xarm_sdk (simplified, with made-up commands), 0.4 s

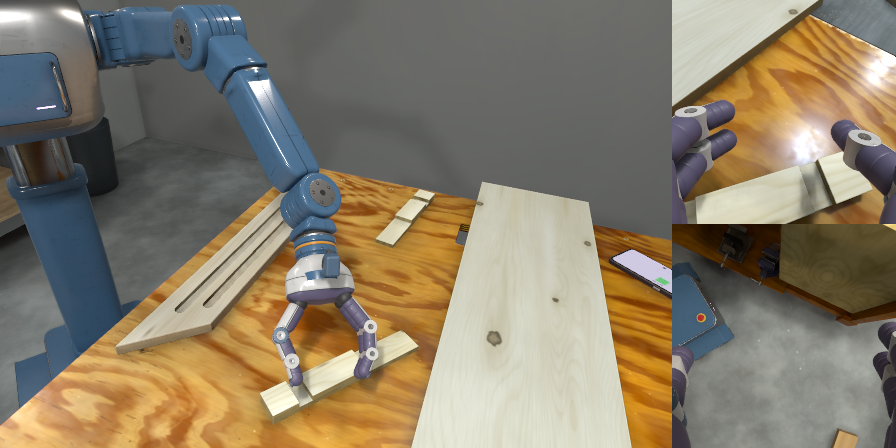R 514 -397 210, 24 33 -92, 88 -47 6, 126, tips 0 -75 146, 12 74 147, -12 74 147. L 839 237 73, 75 -34 -57, -37 -93 6, 68, tips 0 43 146, 12 -42 147, -12 -42 147. Camera 1152 16 532, -69 49 -53, 56 83 4
right.set_servo_cartesian([514.3, -396.6, 210.4, 176.2, -23.5, 63.4])
right.set_gripper_position(850)
right.move_thumb(0.0, -74.9, 145.6)
right.move_index(11.5, 73.7, 146.7)
right.move_middle(-11.5, 73.7, 146.7)
left.set_servo_cartesian([839.4, 237.0, 72.5, 173.7, -55.1, -16.5])
left.set_gripper_position(459)
left.move_thumb(0.0, 42.9, 145.8)
left.move_index(11.5, -42.3, 146.5)
left.move_middle(-11.5, -42.3, 146.5)

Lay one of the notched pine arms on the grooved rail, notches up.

right.set_servo_cartesian([514.5, -396.6, 209.8, 176.2, -23.4, 63.4])
right.move_index(11.5, 73.6, 146.8)
right.move_middle(-11.5, 73.6, 146.8)
left.set_servo_cartesian([840.0, 231.7, 38.0, 173.6, -56.0, -16.4])
left.set_gripper_position(460)
left.move_thumb(0.0, 43.2, 145.8)
left.move_index(11.5, -42.0, 146.7)
left.move_middle(-11.5, -42.0, 146.7)
